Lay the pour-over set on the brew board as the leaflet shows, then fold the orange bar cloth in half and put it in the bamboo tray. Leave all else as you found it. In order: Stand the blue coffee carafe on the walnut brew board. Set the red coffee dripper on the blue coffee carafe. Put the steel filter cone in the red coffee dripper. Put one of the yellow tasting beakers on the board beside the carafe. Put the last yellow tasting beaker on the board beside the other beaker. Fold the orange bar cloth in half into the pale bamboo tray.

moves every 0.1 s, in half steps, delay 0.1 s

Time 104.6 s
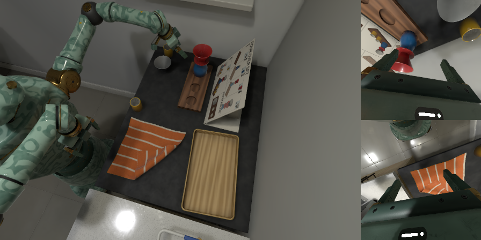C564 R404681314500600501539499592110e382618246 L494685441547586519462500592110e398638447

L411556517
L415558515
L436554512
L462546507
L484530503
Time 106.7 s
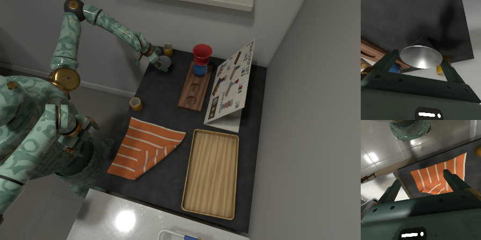C564 R404681314500600501539499592110e382618246 L470714445546587519462500592110e381637451

hold
hold
L498500500500500498496
hold
hold
hold
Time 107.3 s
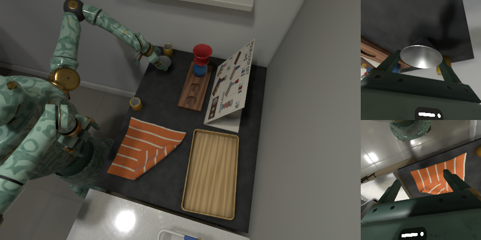C564 R404681314500600501539499592110e382618246 L470714445547586519462501592097e381637451

L500472500
L500440500
L500414500
L502404498e480474491
L520404497e500484492
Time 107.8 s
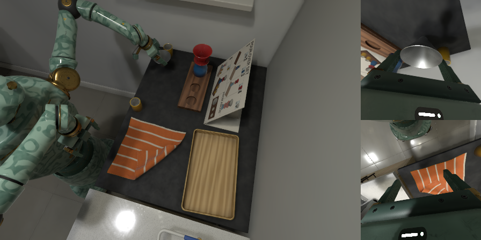C564 R404681314500600501539499592110e382618246 L470700445547586519461500592097e378633450

L542410493e526490491
L562426488
L574436486
L580442489
L582442489
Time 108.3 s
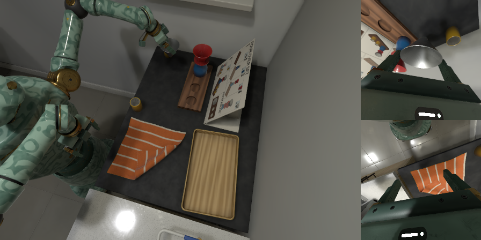C564 R404681314500600501539499592110e382618246 L485679443546587519462500592097e387630447

L582442487
L582442487
L582442489502500498500
L584444487
L587454485
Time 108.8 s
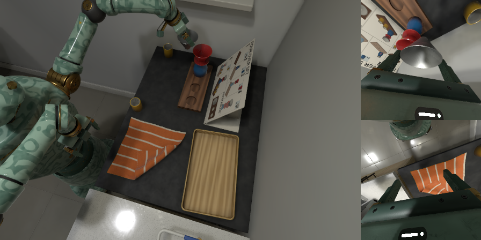C564 R404681314500600501539499592110e382618246 L507664439545587519462500592097e408627435

L585472485
L562522490
L534566495
L514570500
L502552502500500498500
